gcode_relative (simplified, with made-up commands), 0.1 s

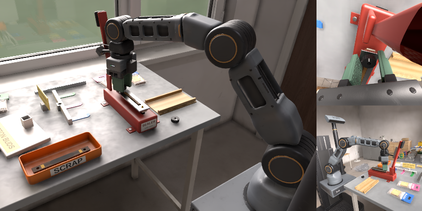R 562 200 88, -1 0 -100, 47 -88 0, 34. Camera -149 563 504, 69 -50 -53, -56 -83 5

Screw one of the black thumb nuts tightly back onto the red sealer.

G91 G1 X0.0 Y0.4 Z-0.2 A-0.1 B0.0 C11.7 S34.1
